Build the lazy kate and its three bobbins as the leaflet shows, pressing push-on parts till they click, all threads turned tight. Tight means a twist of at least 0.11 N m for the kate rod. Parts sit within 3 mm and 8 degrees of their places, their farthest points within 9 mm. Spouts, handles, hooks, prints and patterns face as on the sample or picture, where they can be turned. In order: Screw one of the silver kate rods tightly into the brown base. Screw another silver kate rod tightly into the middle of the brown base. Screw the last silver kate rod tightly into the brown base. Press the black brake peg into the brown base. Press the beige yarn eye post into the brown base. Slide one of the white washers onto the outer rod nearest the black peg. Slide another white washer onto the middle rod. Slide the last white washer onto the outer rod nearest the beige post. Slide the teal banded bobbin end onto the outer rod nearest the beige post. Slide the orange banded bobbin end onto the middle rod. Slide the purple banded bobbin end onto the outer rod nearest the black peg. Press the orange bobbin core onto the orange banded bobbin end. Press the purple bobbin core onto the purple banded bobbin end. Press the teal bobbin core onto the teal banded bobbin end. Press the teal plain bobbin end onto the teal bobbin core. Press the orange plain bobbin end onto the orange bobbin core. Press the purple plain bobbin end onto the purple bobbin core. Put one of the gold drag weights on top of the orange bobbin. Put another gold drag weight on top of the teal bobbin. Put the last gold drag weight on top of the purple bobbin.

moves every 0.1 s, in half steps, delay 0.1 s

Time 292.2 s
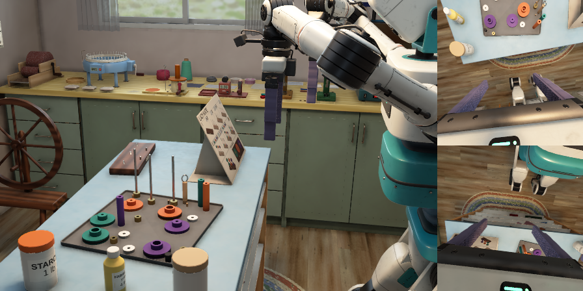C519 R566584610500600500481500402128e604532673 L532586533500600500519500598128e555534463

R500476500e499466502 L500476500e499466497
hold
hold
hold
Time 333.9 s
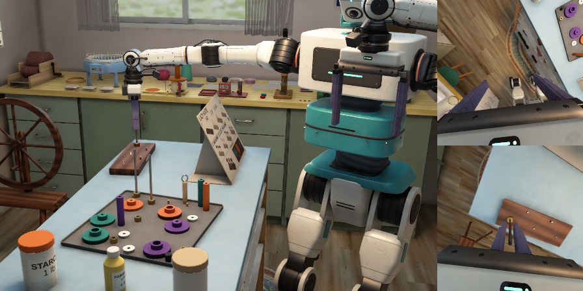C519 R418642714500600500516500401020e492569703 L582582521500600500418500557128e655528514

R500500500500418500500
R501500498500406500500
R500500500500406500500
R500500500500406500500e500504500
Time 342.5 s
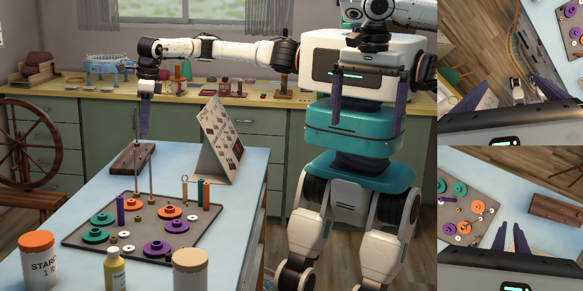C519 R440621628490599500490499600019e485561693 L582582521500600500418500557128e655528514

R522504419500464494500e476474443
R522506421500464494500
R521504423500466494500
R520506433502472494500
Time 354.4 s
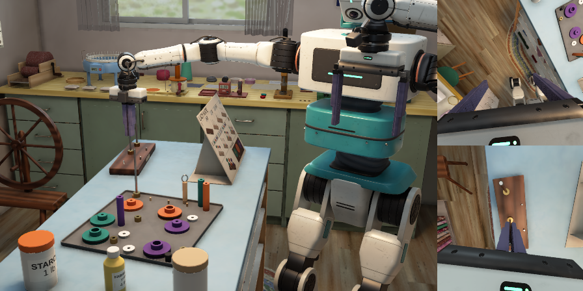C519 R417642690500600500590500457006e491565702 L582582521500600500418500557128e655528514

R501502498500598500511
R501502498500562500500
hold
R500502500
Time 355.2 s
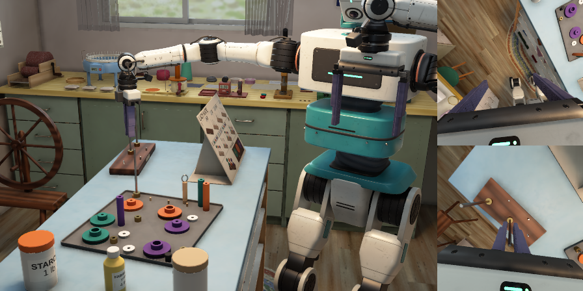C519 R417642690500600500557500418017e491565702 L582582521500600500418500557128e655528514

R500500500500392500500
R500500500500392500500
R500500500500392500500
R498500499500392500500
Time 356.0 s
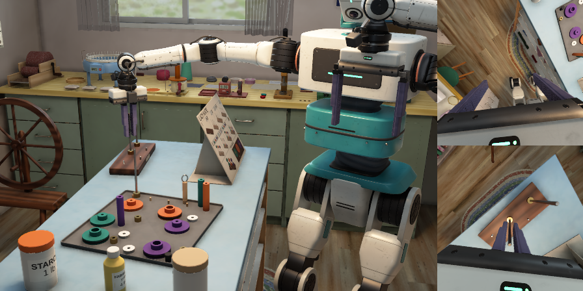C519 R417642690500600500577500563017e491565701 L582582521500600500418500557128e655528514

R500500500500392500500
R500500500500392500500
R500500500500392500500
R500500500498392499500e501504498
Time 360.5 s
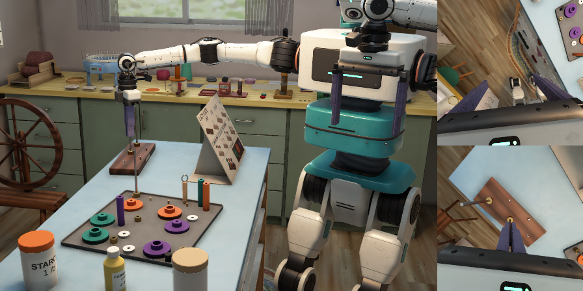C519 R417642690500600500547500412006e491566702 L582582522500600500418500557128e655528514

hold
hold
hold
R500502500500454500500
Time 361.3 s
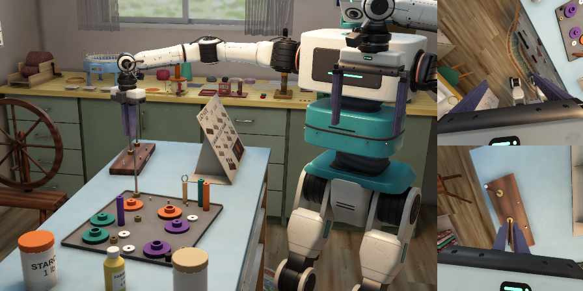C519 R417642690501600500590500456017e490565701 L582583521500600500418500557128e655528514

R500500500500392500500e502504501
R500500500500392500500
R500500500500392500500
R500500500500392500500
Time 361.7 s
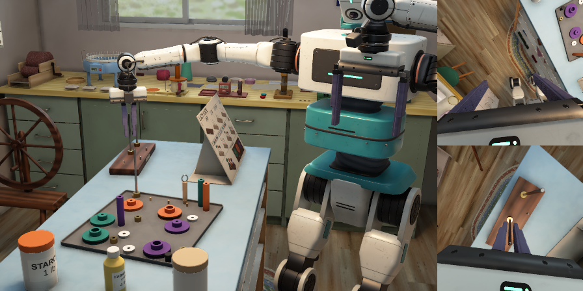C519 R417642690500600501593500537017e491565701 L582583521500600500418500557128e655529514

R500500500498392499500
R500500500498392499500e503504499
R500500500500392500500
R500500500500392500500
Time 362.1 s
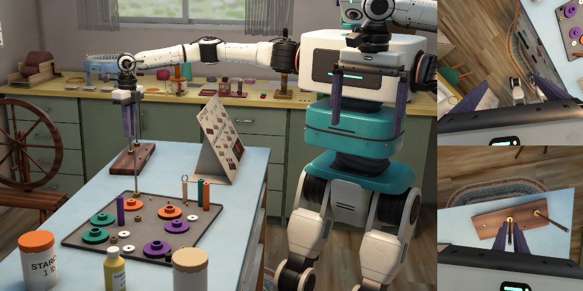C519 R417642690500600500535500594017e491565701 L582583521500600500418500557128e655529514

R500500500500392500500
R498500499500392500500
R500500500500392500500e502506501 Le501500498
R500500500498392499500
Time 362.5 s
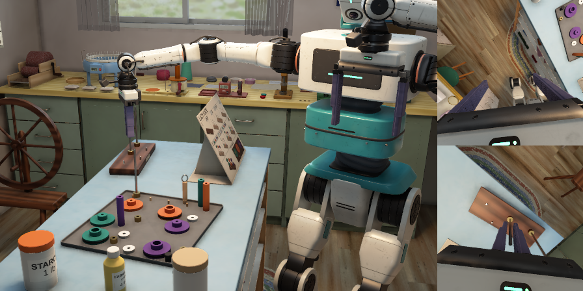C519 R417642690500600501454500589017e490565701 L582582521500600500418500557128e655529514

R500500500498392499500
R500500500500392500500
R500500500500392500500
R500500500500392500500
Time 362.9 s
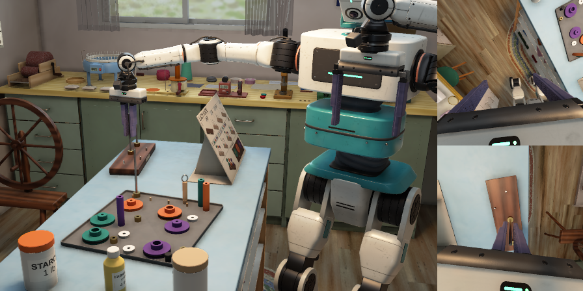C519 R417642690500600500403500526017e491565702 L582583521500600500418500557128e655529514

R500500500500398500500
R500500500500438500500e501506498
R500500500500480500500
hold
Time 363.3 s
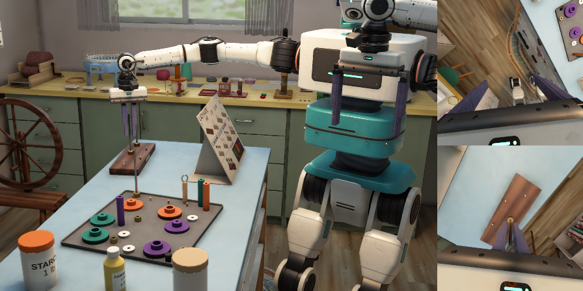C519 R417642690500600500405500468017e491565702 L582583521500600500418500557128e655529514

R502500501500500500484
hold
R500500500
hold
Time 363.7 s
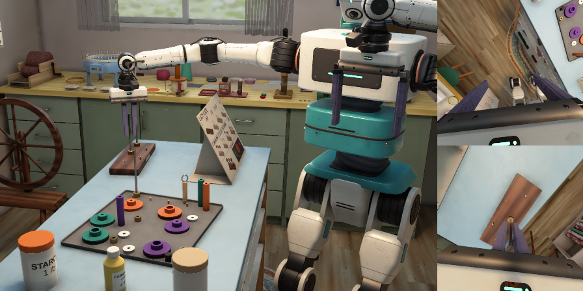C519 R417642690500600500405500467007e491566702 L582582521500600500418500557128e655529514

hold
hold
R502500501500508500500
R502500501500546500500
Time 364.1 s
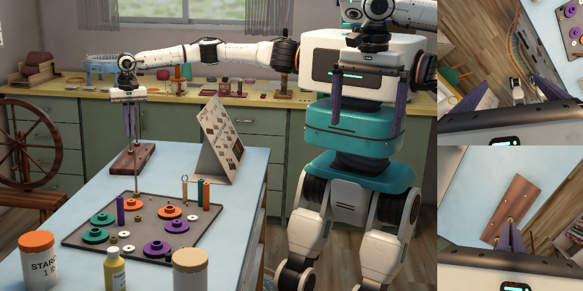C519 R417642690500600500405500468006e491566702 L582583521500600500418500557128e655529514

R502500501500588500500
R502500501500606500500
R502500501500610500500
R502500501500610500500
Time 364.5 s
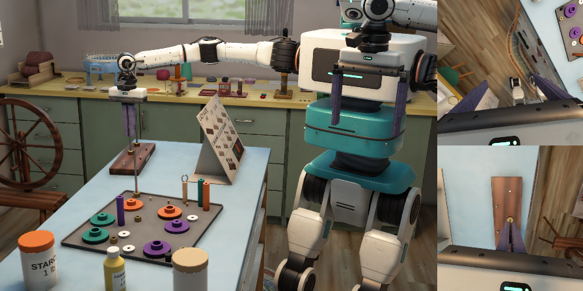C519 R417642690500600500405500532006e491565702 L582583521500600500418500557128e655529514

R502500501500610500500e501506498
R502500501500610500500
R502500501500610500500
R502500501500608500500
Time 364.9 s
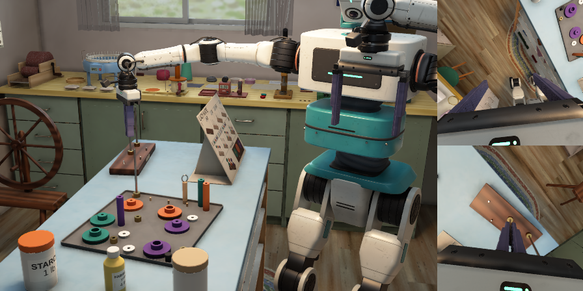C519 R417642690500600500460500592006e491566702 L582582521500600500418500557128e655528514

R502500501500608500500
R502500501500610500500
R503500499500610500500e501508498
R503500499500610500500
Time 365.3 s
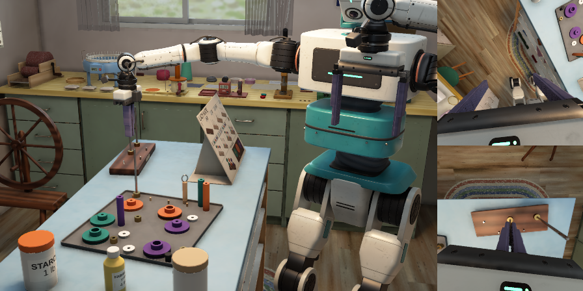C519 R417642690500600500541500591006e491565701 L582583521500600500418500557128e655529514

R503500499500610500500
R503500499500608500500
R503500499500608500500
R503500499500610500500
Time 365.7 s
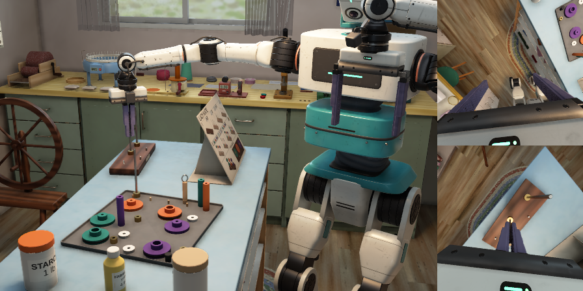C519 R417642690500600500595500531006e491566702 L582583521500600500418500557128e655528514

R503500499500610500500
R503500499500608500500e500504500
R503498499500608500500
R503498499500610500500
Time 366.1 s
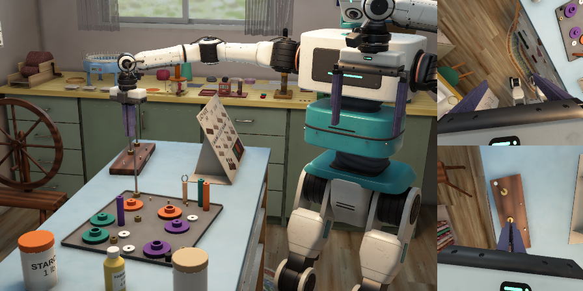C519 R417642690500600500587500450006e491565702 L582583521500600500418500557128e655529514

R503498499500602500510
R502498501501564498500
hold
hold
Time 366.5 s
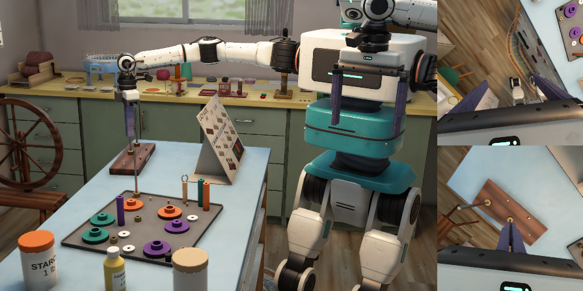C519 R417642690500600500544500410010e491565701 L582582521500600500418500557128e655529514

R501500498500492500500
R499500497500454500500
R500500500500412500500e501504498
R500500500500396500500
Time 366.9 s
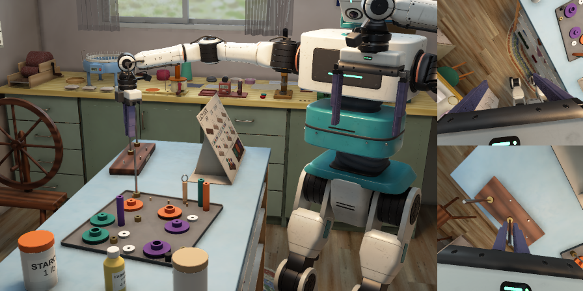C519 R417642690500600500565500424016e491565702 L582582521500600500418500557128e655529514

R500500500500392500500
R500500500500392500500
R498500499500392500500
R500500500500392500500e501504498
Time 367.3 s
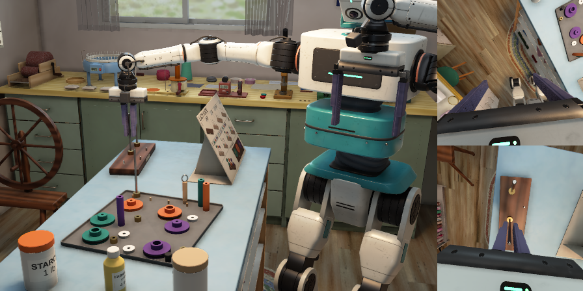C519 R417642690500600500600500496016e491565702 L582583521500600500418500557128e655529514

R500500500500392500500
R500500500500392500500
R500500500500392500500
R500500500500392500500
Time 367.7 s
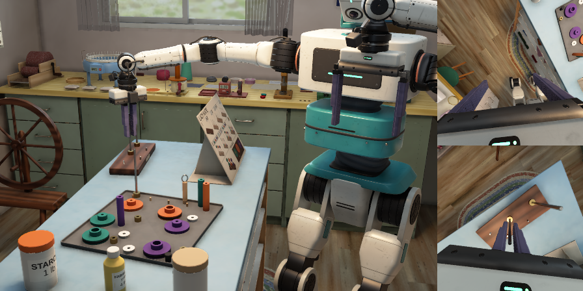C519 R417642690500600500570500571016e491565701 L582583521500600500418500557128e655529514

R500500500500392500500e501504498
R500500500500392500500
R499500502500392500500
R500500500498392499500
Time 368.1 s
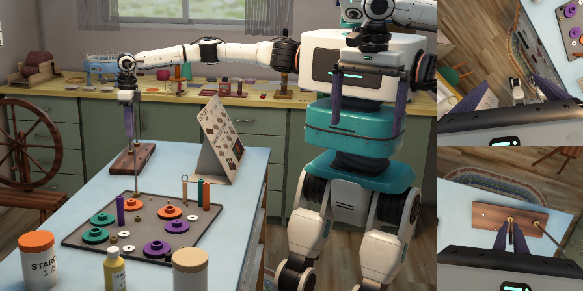C519 R417642690500600501494499600016e491565702 L582582521500600500418500557128e655528514

R500500500498392499500
R500500500500392500500e501506498
R500500500500392500500
R498500499500392500500
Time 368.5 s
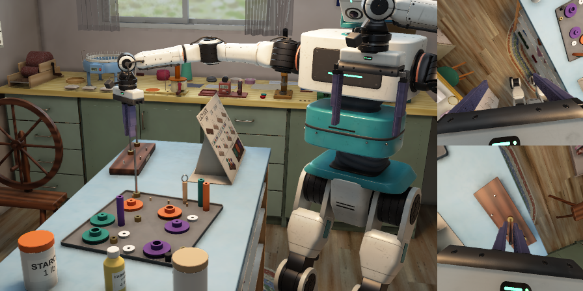C519 R417642690500600500422500563016e491566702 L582583521500600500418500557128e655529514

R500502500500392500500
R500500500500392500500
R502500501500398500500
R500500500500438500500
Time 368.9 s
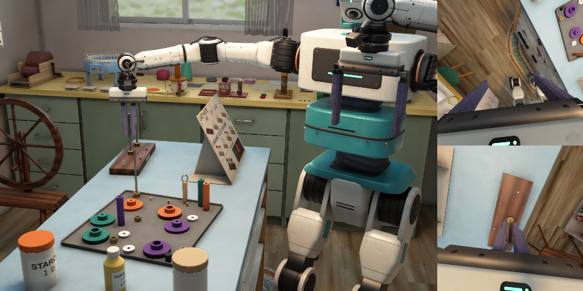C519 R417642690500600500401500485016e491565702 L582583521500600500418500557128e655529514

R500500500500480500500
hold
R500500500501500498484
hold
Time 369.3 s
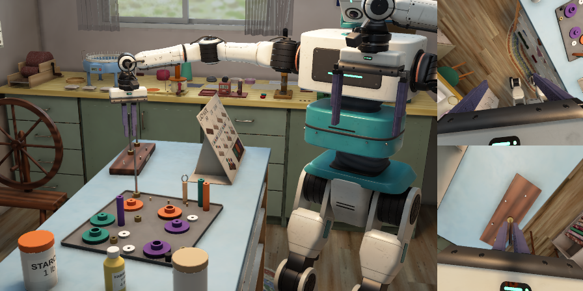C519 R417642690500600500405500468016e491565702 L582582521500600500418500557128e655529514

R500500500
hold
hold
hold
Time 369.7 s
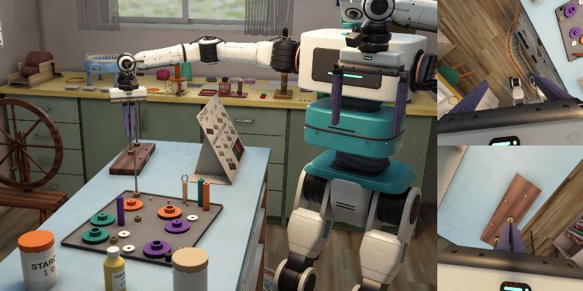C519 R417642690500600500405500468006e490565701 L582583521500600500418500557128e655529514

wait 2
R502500501500546500500e504506501
R502500501500590500500
R502500501500604500500
R502500501500606500500
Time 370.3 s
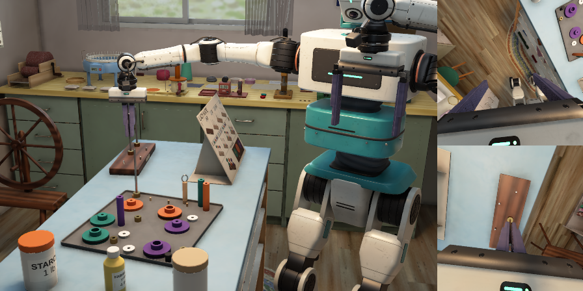C519 R417642690500600500401500511006e491566702 L582583521500600500418500557128e655529514

R502500501500606500500
R502500501500606500500e501504498
R502500501500606500500
R502500501500606500500
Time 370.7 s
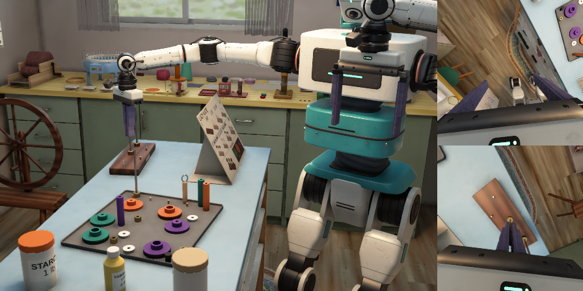C519 R417642690500600500440500580006e490565701 L582582521500600500418500557128e655528514

R502500501500606500500
R502500501500606500500
R502500501500606500500e502504501
R503500499500606500500
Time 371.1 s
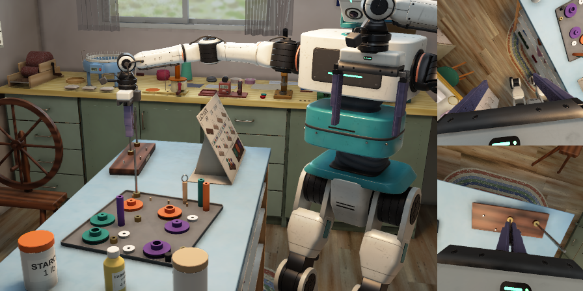C519 R417642690500600500517500599006e490565701 L582583521500600500418500557128e655528514

R502498501500606500500
R500500500500608500500
R500500500502608501500
R501500503500608500500
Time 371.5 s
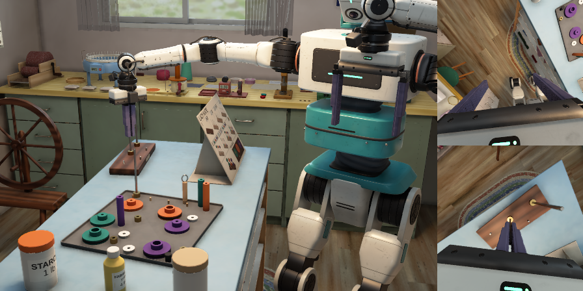C519 R417642690500600500583500555006e491565702 L582582521500600500418500557128e655529514

R501500503500608500500e501504498
R501500503500608500500
R502500501500606500500
R501500503500608500500
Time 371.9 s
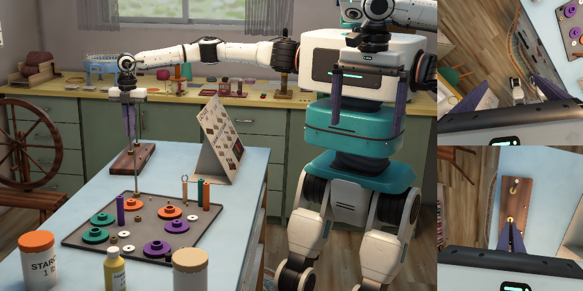C519 R417642690500600500597500478006e491565702 L582582521500600500418500557128e655528514

R502500501500608500500e501506498
R502500501500602500500
R502498501500574500500
R502500501500542500500
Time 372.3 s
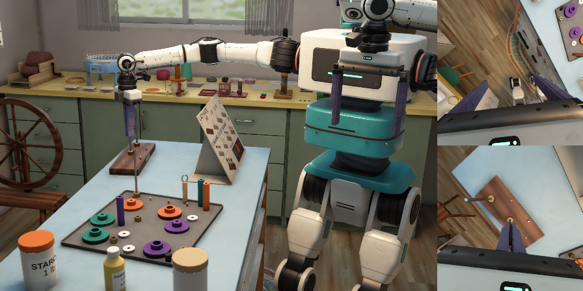C519 R417642690500600500555500416006e491566702 L582582522500600500418500557128e655529514

R501500498500518500500
R501500498500506500500
hold
hold
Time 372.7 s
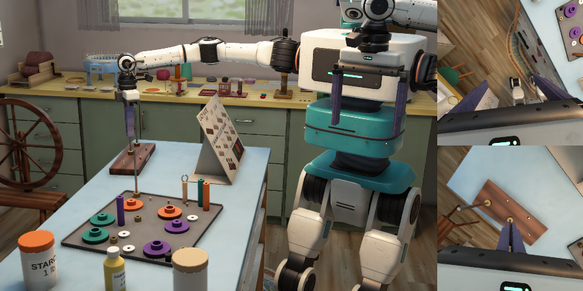C519 R417642690500600500544500410006e491565702 L582583522500600500418500557128e655529514

R500498500500500500515
hold
hold
hold
hold
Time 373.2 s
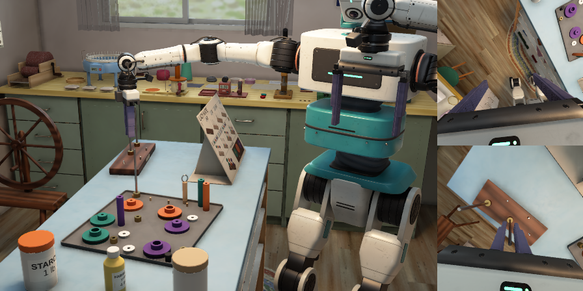C519 R417642690500600500544500410021e491566702 L582582521500600500418500557128e655529514

hold
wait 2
R500482500
R500458500
R502432501
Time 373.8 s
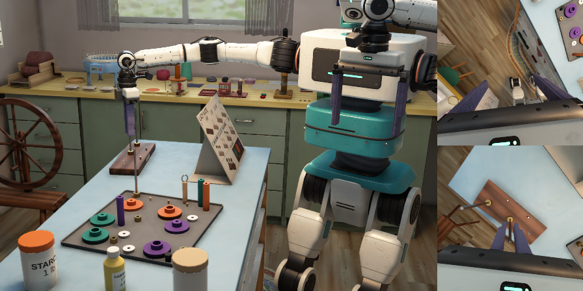C519 R417639690500600500544500410021e491565702 L582583521500600500418500557128e655529514

R501412496
R502406488501490498500
R505416479501480498500
R509448469500472500500
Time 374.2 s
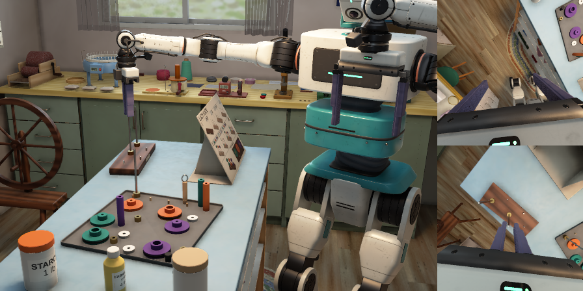C519 R417620688500600500549500413021e491564702 L582583521500600500418500557128e655528514

R510482461500464500500
R508500458501462498500
R509504457501462498500
R511504457500462500500
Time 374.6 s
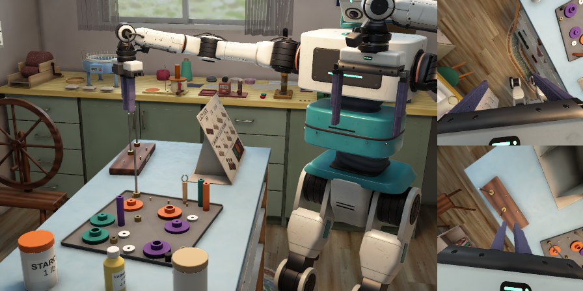C519 R419616680500600500570500429021e490563701 L582582521500600500418500557128e655529514

R510504459500462500500
R510504459500462500500
R509502457500464500500
R508502458498464499500
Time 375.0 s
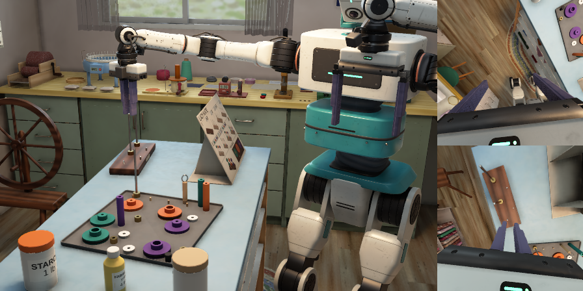C519 R422616670500600501588500452021e489563700 L582583521500600500418500557128e655528514

R508502458498462499500
R510504459500462500500
R510504459500464500500
R510504459500464500500
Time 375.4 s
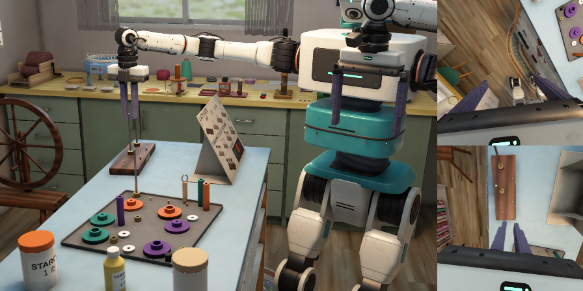C519 R424617661500600501598500479021e488562698 L582583521500600500418500557128e655528514

R508504458500462500500
R508504458498462499500
R508504458498464499500
R510504459500464500500
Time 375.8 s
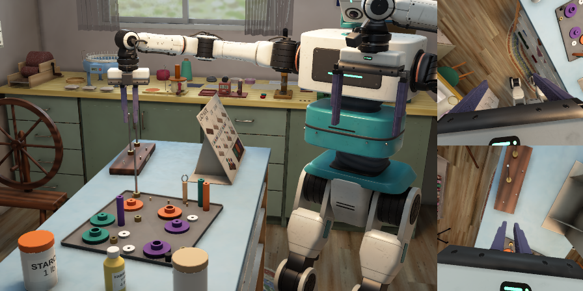C519 R426618652500600500600500508021e486562696 L582583521500600500418500557128e655528514

R510504459500464500500
R510504459500462500500
R508504458500462500500
R508504458498464499500
